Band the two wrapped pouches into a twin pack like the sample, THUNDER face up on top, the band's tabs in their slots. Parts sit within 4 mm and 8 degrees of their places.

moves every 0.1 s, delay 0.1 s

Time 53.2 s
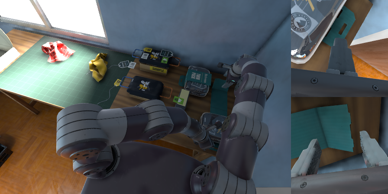C557 R625676396509596528529471591070e591598322 L584684297561579492508484402000e506586288

R499516503 L514518496
R500514502 L512518497
R499512502 L507516497
R499510501 L502511498
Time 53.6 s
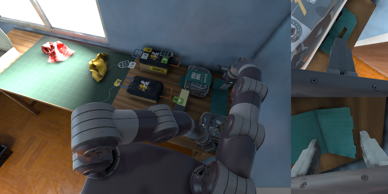C557 R625683397509596528529471591070e591605322 L589691296561579492508484402000e510593288

R499509501 L499506499
R500508501
R499505498
R498501495
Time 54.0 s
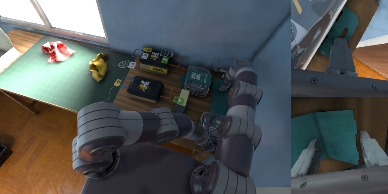C557 R626686398509596528529471591070e591610323 L590693296561578492508484402000e511595288

R497496493
R496495491
R495491487
R494489483
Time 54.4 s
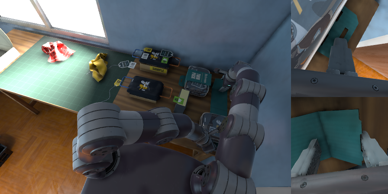C557 R625686395509596528528470591071e591601322 L590693296562578492508484402000e511595288

R493491481
R494493483
R496496489
hold
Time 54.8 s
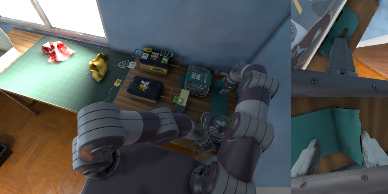C557 R623683389509595528529470591070e591590320 L590693296562578492508484402000e511595288

hold
hold
R499499499500499500460
R499499499500499500460
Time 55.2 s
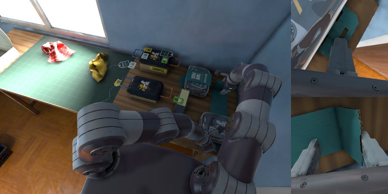C557 R623682388509596528529471591068e591590320 L590693296561578492508484402000e510595288

R499499499500500500460
R499499499500500500470
hold
hold
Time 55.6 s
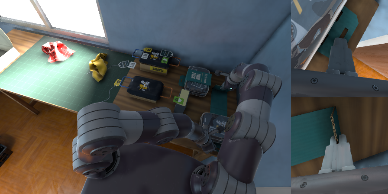C557 R623682388509595528528470591002e591590319 L590693296561578492508484402000e510595288

R499498498
R499489498
R500478497
R499464494
